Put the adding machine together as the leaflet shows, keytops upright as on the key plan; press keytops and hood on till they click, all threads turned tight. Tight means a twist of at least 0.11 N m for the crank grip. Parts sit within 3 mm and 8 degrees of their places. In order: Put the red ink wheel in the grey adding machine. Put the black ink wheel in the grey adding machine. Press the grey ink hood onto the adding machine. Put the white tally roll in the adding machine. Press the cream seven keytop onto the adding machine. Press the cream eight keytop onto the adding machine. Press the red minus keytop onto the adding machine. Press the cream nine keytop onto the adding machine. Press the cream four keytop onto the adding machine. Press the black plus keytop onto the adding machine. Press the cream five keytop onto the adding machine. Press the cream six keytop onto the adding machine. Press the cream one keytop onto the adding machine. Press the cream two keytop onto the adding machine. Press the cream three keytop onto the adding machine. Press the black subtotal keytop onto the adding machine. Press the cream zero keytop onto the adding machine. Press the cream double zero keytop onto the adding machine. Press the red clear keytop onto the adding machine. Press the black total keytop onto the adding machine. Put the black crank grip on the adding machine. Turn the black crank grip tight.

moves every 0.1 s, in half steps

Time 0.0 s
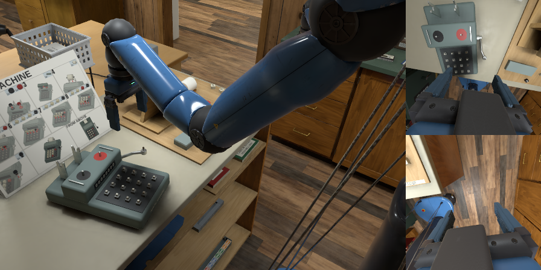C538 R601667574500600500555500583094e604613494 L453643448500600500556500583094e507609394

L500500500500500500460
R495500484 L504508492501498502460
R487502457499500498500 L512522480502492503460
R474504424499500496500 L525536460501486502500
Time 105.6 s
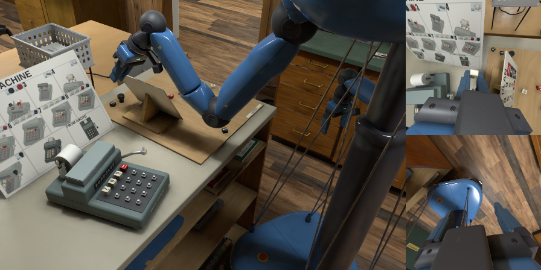C538 R637720544500600500588500547094e675658473 L433645502443581510556530577018e514659481

L499528381450534504500
L503530380451534500500
L506532382452532493500
L508534383452530489500
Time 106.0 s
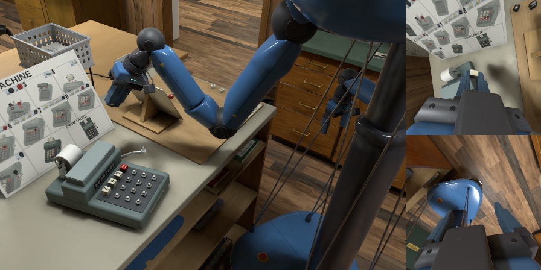C538 R637720544500600500588500547094e675658473 L434652475445584494573551545018e519662472

L510534385453530485500
L512532387454530481500
L515532390458530476500
L517532392459530472500
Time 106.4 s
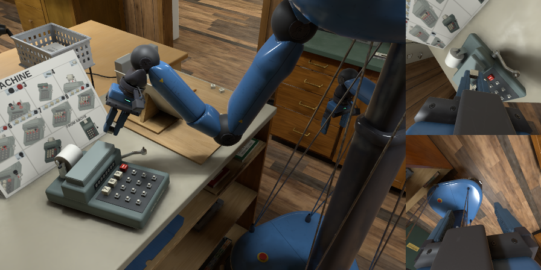C538 R637720544500600500588500547094e675658473 L438659451456587478588547509018e521664465

L518530394461528470500
L518530398462528467500
L521532400466528463500
L521536405468526463500
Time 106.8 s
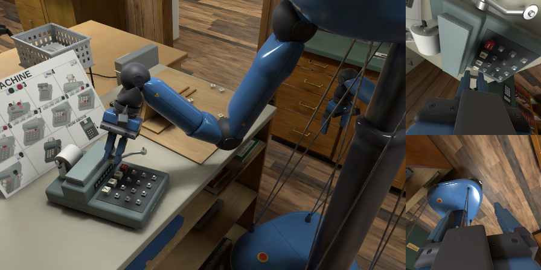C538 R637720544500600500588500547094e675658473 L442666428472588462596521479018e521664460

L519538414472522466500
L514542435479516473500
L508542458487510482500
L503534481
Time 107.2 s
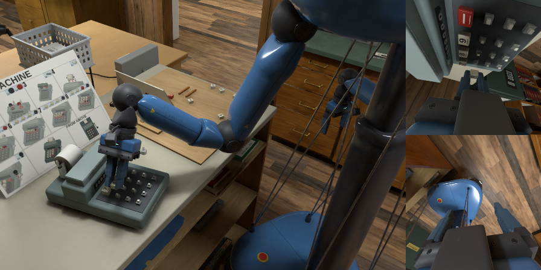C538 R637720544500600500588500547094e675658473 L445675415484587453595500467018e522664458

L501524496498502498500
L500516502
L500508502
hold
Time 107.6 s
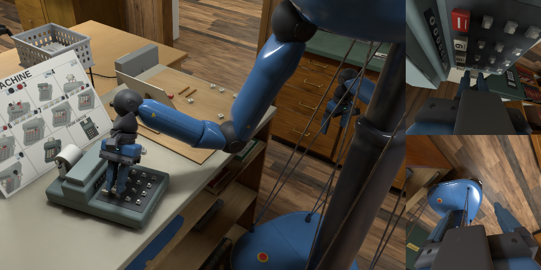C538 R637720544500600500588500547094e675658473 L445678415484586453594500467018e524665458

hold
hold
L500506500
L500514500
L500518500
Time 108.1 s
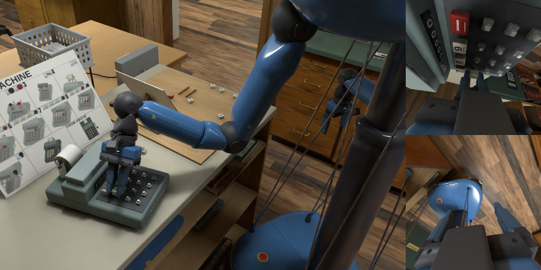C538 R637720544500600500588500547094e675658473 L445681415484587453594500467018e525665458

L502520502
L502522502
L500522500
L500526500
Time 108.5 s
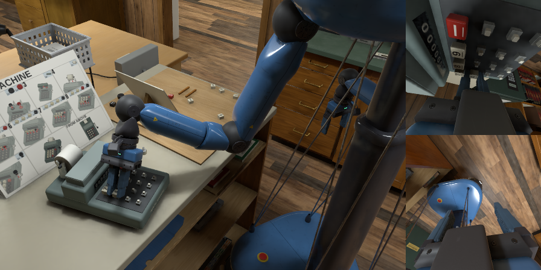C538 R637720544500600500588500547094e675658473 L445682415482586452594501467018e526665459

hold
L500516500
L500504500
L500498500
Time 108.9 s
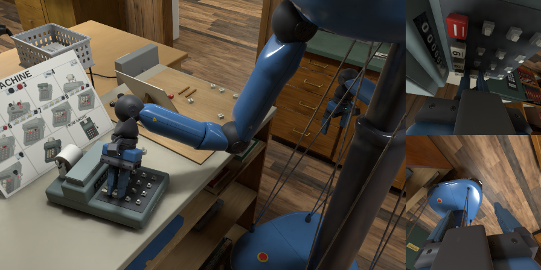C538 R637720544500600500588500547094e675658473 L445682415483586453594500467018e526665458

L500496500
L500494500
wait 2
L500498500500500500510
L500500500500500500505
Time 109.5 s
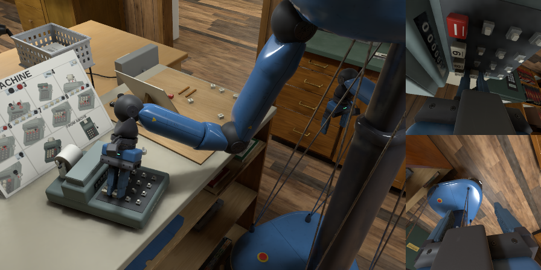C538 R637720544500600500588500547094e675658473 L445682415483587453594500467018e526665458

hold
hold
hold
hold
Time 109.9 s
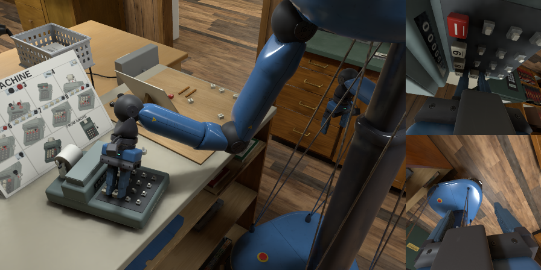C538 R637720544500600500588500547094e675658473 L445682415483587453594500467023e526665458

hold
L500488500
L498472500500500500511
L494454499501496506500
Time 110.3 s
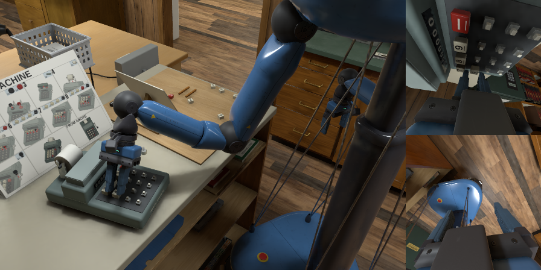C538 R637720544500600500588500547094e675658473 L445678415483587453594500467023e525665458

L486442504504488514500
L481440533510476527500
L476444569516464538500
L476452591521460541500
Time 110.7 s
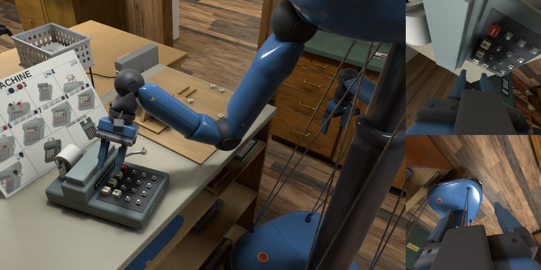C538 R637720544500600500588500547094e675658473 L440666425473586456596525489034e520663459

L475460599522460539500
L474464603524458537500
L470468606524458537500
L468470606526460534500
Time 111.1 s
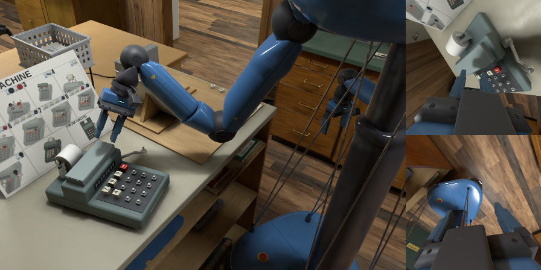C538 R637720544500600500588500547094e675658473 L434658449461583460583550525034e517662467

L467472609527462530500
L465474611529462528500
L463478613530462526500
L465480613530462522500
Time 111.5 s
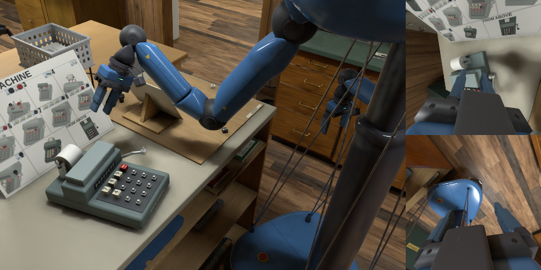C538 R637720544500600500588500547094e675658473 L426652473455582466559556557034e511658476

L468480614531462519500
L470484616531462517500
L472486616533464515500
L476490617532462511500
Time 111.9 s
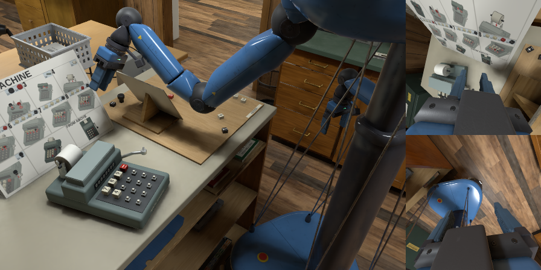C538 R637720544500600500588500547094e675658473 L419649499454584472532545583034e504650488

L478494619532462507500
L478498619533462505500
L478504617533462501500
L473510612532462497500
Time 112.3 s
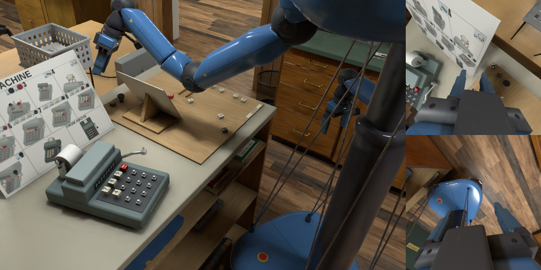C538 R637720544500600500588500547094e675658473 L414649525459589479504525597034e497639500

L466520607532462495500
L462536591529466491500
L461552571526470488500
L470576539520476489500
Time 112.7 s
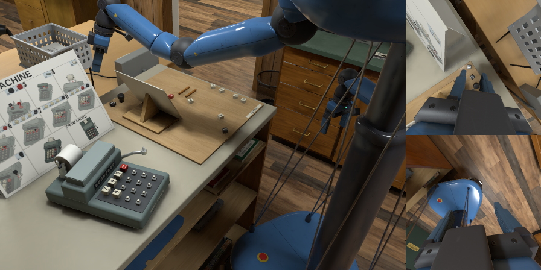C538 R637720544500600500588500547094e675658473 L407657543469594487482508598034e489623509

L481602507517482491500
L493612479511488494500
L502608461508494497500
L506586463504498499500
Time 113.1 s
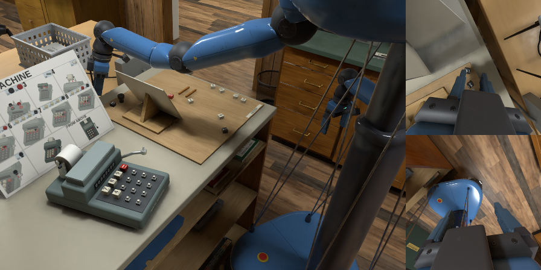C538 R637720544500600500588500547094e675658473 L405682539476597492471501596034e488625505

L507560470
L505534483
L503516493
L500504500
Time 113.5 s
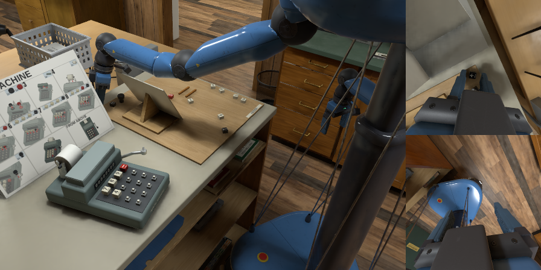C538 R637720544500600500588500547094e675658473 L406689536475597492471500596034e490630502

L500502500
hold
hold
L500514498500498500500
L498526498500496500500
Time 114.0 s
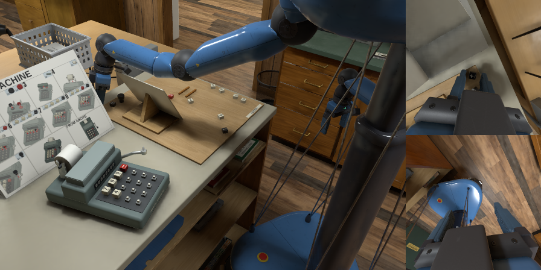C538 R637720544500600500588500547094e675658473 L406690536475597492471500596034e490630502

L498528500500496500500
L498524500
L500516500
L502506500
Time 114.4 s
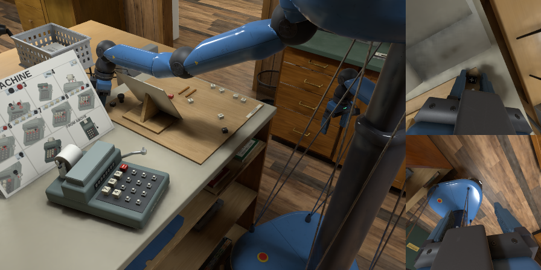C538 R637720544500600500588500547094e675658473 L405695536476597492469501595034e489628503

L500502500
hold
hold
L502500500500500500466
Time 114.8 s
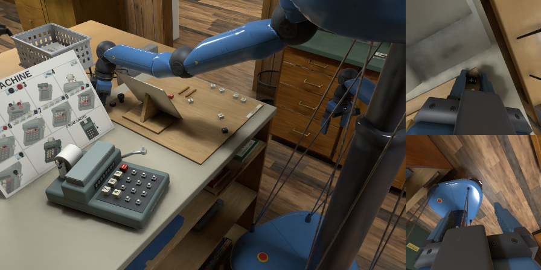C538 R637720544500600500588500547094e675658473 L405696536475597492469500595034e489628503

hold
hold
L500498500
hold
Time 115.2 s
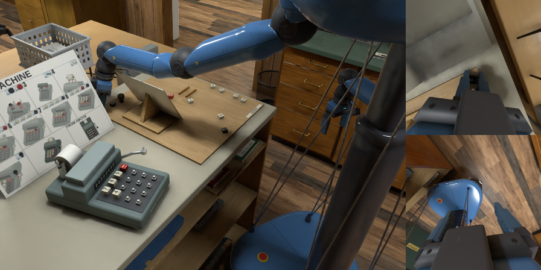C538 R637720544500600500588500547094e675658473 L406696536475597492469500595018e489628503

hold
hold
hold
L500486500
L498470502
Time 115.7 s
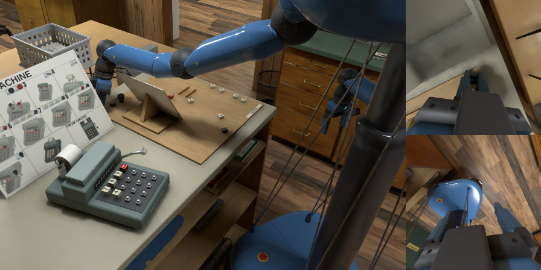C538 R637720544500600500588500547094e675658473 L405694536475597492469500595018e490629502

L489458520500502500500
L482446537500506500500
L492420538500514500500
L509400529500524500500
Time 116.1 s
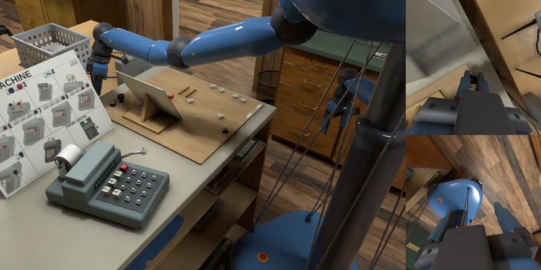C538 R637720544500600500588500547094e675658473 L403679543474596494477500597018e487622506

L523404504498526500500
L535416480498526500500
L539424465498528500500
L535424442498534498500
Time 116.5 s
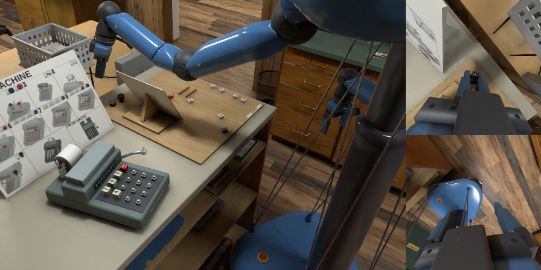C538 R637720544500600500588500547094e675658473 L411660539472596499499501600018e491631503

L528434419497540496500
L517478400497542492500
L509528389496544490500
L513564393496546488500
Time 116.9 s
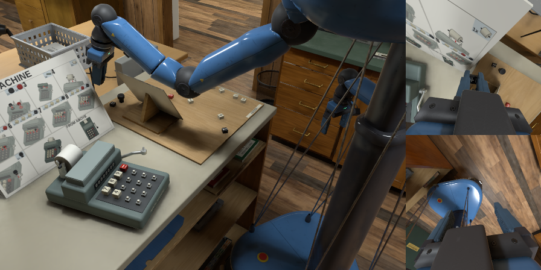C538 R637720544500600500588500547094e675658473 L415659517478597505532502595018e492639491

L521580403494546487500
L529584412494546489500
L537584415496544490500
L544584422497540492500
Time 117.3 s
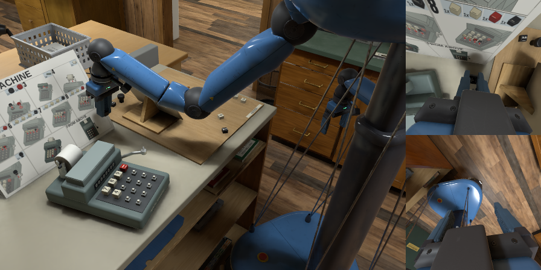C538 R637720544500600500588500547094e675658473 L422677498488599508562501579018e499649478

L546580432497532494500
L539564453497518496500
L530544473500508498500
L516522487
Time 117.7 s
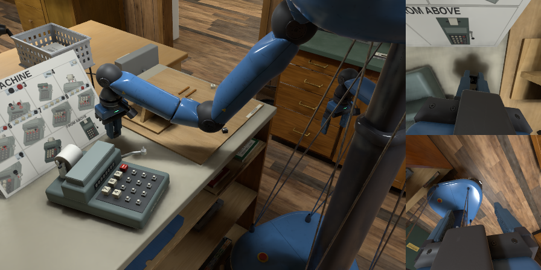C538 R637720544500600500588500547094e675658473 L429689489492599509571500570018e509657472

hold
hold
R500498500 L500498500
R500492500e500494500 L500492500e500492502
R500482500e500482500 L500480500e500482500
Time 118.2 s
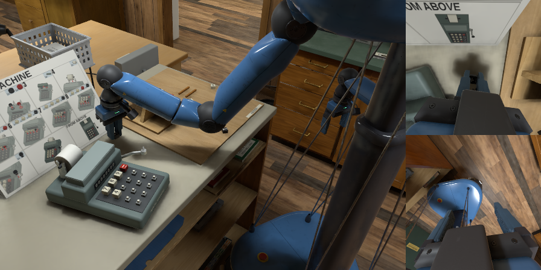C538 R637720544500600500588500547094e675657473 L430690489492599509571500570018e510657472

R500470500e500470500 L500470500e500470500
R500460500e500462500 L502460500e500462500
R500452500e500458500 L502450500e498458500
R500448500e500458500 L500448500e496456501
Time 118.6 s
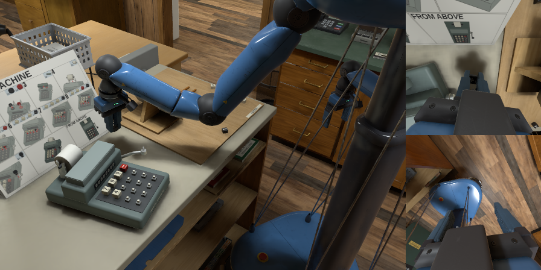C538 R637710544500600500588500547094e675649473 L430681489492599509571500570018e509649472

R500454500e500458500 L500454500e498458500
R500460500e500458500 L500460500e500458500
R500458500e500458500 L500458500e498458500
R502460500e500458500 L500458500e500458500
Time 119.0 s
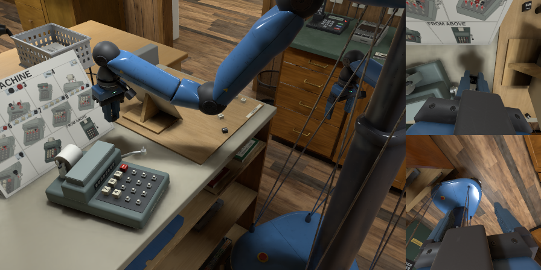C538 R637700544500600500588500547094e675640474 L430671489492599509571500570018e509640472

R502460500e500458500 L500458500e500458500
R500460500e500458500 L500460500e500458500
R500456500e500458500 L500456500e498458500
R500458500e500458500 L500458500e500458500
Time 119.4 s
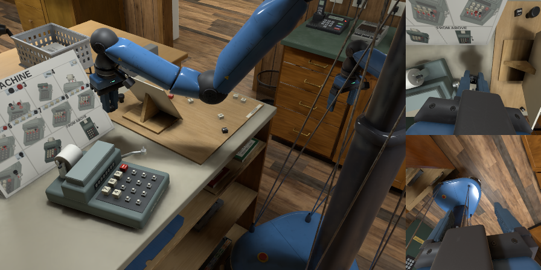C538 R637691544500600500588500547094e675631473 L430661489492599509571500570018e509630472

R500458500e500458500 L500458500e500458500
R500460500e500458500 L502460500e500460500
R500458500e500458500 L500458500e500458500
R500458500e500458500 L500458500e500458500
